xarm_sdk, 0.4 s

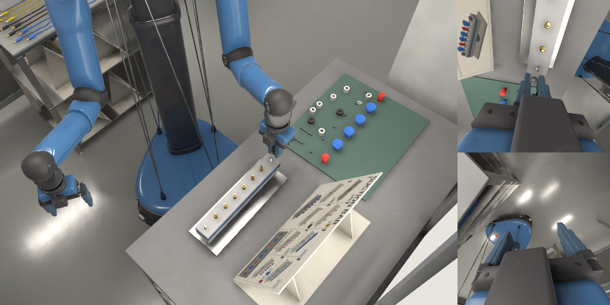R 445 -378 135, 0 0 -100, 0 -100 0, 94. L 444 248 140, 3 1 -100, -85 -52 -3, 16. Base. Camera 1078 -38 1207, -53 12 -84, 27 96 -4
right.set_servo_cartesian([444.5, -377.5, 135.2, -180.0, -0.1, 0.0])
right.set_gripper_position(850)
left.set_servo_cartesian([444.0, 247.7, 139.9, -178.3, -0.6, -58.4])
left.set_gripper_position(148)
base.move(0.0, 0.0, 0.0)

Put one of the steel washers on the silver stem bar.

right.set_servo_cartesian([444.6, -377.6, 135.1, -179.9, -0.1, 0.0])
left.set_servo_cartesian([497.6, 158.8, 139.4, -179.7, -0.1, -58.1])
left.set_gripper_position(132)
base.move(0.1, 0.0, 0.0)
